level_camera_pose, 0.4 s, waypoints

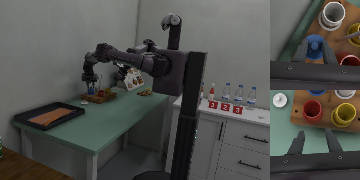R -142 354 1464, -53 84 12, 22 0 98, 44. L -313 389 1518, 1 84 54, 100 0 0, 30. Base. Camera 489, 2 25 97, 100 -8 0
R465589616447584512522500598044 L422597629501584554600500500030 B500500500

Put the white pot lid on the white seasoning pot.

L422591625499584554600500502033
